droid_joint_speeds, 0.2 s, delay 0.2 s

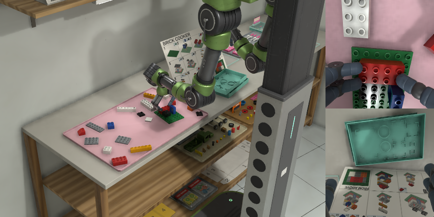R joints 16 6 115 -38 -102 -126, 462 -400 997, 0 0 -100, -9 100 0, 126, tips 0 -75 146, 12 74 147, -12 74 147. L joints -12 6 83 40 -89 90, 479 65 811, 0 0 -100, -19 -98 0, 44, tips 0 30 129, 12 -31 131, -12 -31 130. Torso joints 701. Base. Camera -833 1528 2034, 57 -63 -53, -74 -68 1

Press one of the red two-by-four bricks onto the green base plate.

[0.00, 0.01, -0.01, 0.00, 0.00, 0.00, 0.00, 0.000, 0.000, 0.000, 0.000, 0.000, 0.000, 0.000, 0.000, 0.000, 0.00, 0.01, -0.06, 0.00, 0.04, -0.03, 0.77, 0.000, 0.000, 0.000, 0.000, 0.000, 0.000, 0.000, 0.000, 0.000, -0.001, 0.000, 0.000, 0.00]
